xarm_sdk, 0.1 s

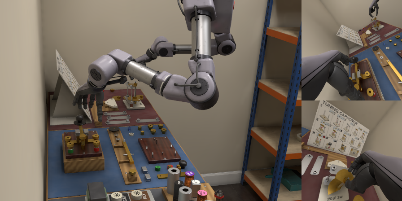R 348 -355 156, 9 8 -99, 99 -5 9, 25, tips 15 27 125, 22 67 125, 5 67 125, -11 40 66, -27 38 60. L 369 289 211, 3 -4 -100, -64 77 -5, 96, tips 15 12 123, 26 -105 124, 5 -106 125, -16 -106 122, -40 -102 103. Base. Camera -25 1492 721, 14 -93 -34, -98 -17 5
right.set_servo_cartesian([347.7, -355.2, 155.6, 175.1, -4.8, 87.4])
right.set_gripper_position(221)
right.move_thumb(14.7, 26.9, 124.5)
right.move_index(22.2, 66.9, 125.4)
right.move_middle(5.0, 66.9, 125.1)
right.move_ring(-11.3, 40.3, 65.5)
right.move_little(-27.1, 37.7, 59.6)
left.set_servo_cartesian([368.6, 288.8, 210.7, -177.0, -0.1, -140.2])
left.set_gripper_position(850)
left.move_thumb(15.0, 12.0, 123.1)
left.move_index(25.9, -105.4, 124.4)
left.move_middle(5.0, -106.2, 125.3)
left.move_ring(-16.1, -106.3, 121.7)
left.move_little(-39.7, -102.0, 103.2)
base.move(0.0, 0.0, 0.0)

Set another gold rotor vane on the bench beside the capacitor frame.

right.set_servo_cartesian([348.7, -354.7, 154.6, 175.3, -6.3, 86.4])
right.set_gripper_position(281)
right.move_thumb(15.5, 23.3, 124.5)
right.move_index(22.7, 70.3, 125.3)
right.move_middle(5.0, 70.2, 125.1)
right.move_ring(-11.5, 40.3, 65.7)
right.move_little(-27.3, 37.6, 59.7)
left.set_servo_cartesian([368.8, 289.1, 210.5, -177.0, 0.0, -140.2])
base.move(0.1, 0.0, 0.0)
